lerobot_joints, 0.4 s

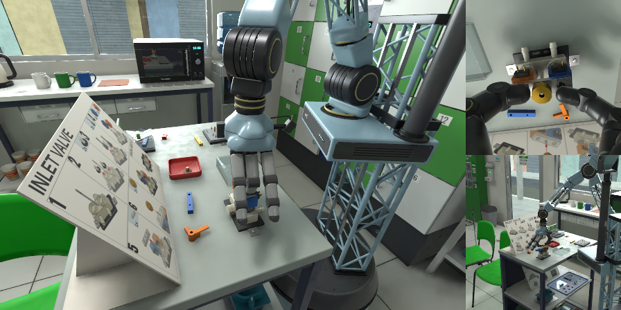R joints -23 23 29 120 -17 41 -38, 426 398 101, 0 0 -100, -18 98 0, 31, tips 0 -28 158, 30 124 157, 0 26 160, -30 124 157. Torso joints 491. Camera 445 834 427, 2 -86 -50, -100 -4 2
{"j1.pos": -22.7, "j2.pos": 22.6, "j3.pos": 29.3, "j4.pos": 120.0, "j5.pos": -16.9, "j6.pos": 41.4, "j7.pos": -37.7, "grip.pos": 20, "thumb_x.pos": 0.0, "thumb_y.pos": -28.3, "thumb_z.pos": 157.8, "index_x.pos": 30.3, "index_y.pos": 124.5, "index_z.pos": 156.7, "middle_x.pos": 0.0, "middle_y.pos": 26.0, "middle_z.pos": 159.9, "ring_x.pos": -30.3, "ring_y.pos": 124.3, "ring_z.pos": 157.0, "t1.pos": 491.1}

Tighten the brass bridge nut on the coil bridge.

{"j1.pos": -13.9, "j2.pos": 25.0, "j3.pos": 40.0, "j4.pos": 120.1, "j5.pos": -23.3, "j6.pos": 43.0, "j7.pos": -75.7, "grip.pos": 20, "thumb_x.pos": 0.0, "thumb_y.pos": -28.0, "thumb_z.pos": 157.7, "index_x.pos": 30.3, "index_y.pos": 123.9, "index_z.pos": 157.2, "middle_x.pos": 0.0, "middle_y.pos": 26.3, "middle_z.pos": 159.3, "ring_x.pos": -30.3, "ring_y.pos": 124.3, "ring_z.pos": 156.9, "t1.pos": 491.1}
